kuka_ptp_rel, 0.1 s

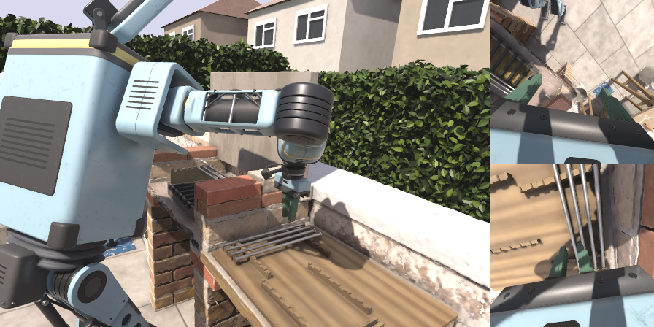R joints 83 104 -86 124 83 -69 56, 273 -504 131, 0 1 -100, 57 82 0, 19. L joints 129 67 -78 124 115 -110 63, 342 308 400, 0 0 -100, 0 100 0, 110. Torso joints 464. Base. Camera -538 -707 506, 89 39 -26, 41 -91 5

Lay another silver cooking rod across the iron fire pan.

R: PTP_REL {A1 -0.74, A2 -0.67, A3 -0.77, A4 -0.60, A5 -0.81, A6 1.30, A7 0.31}
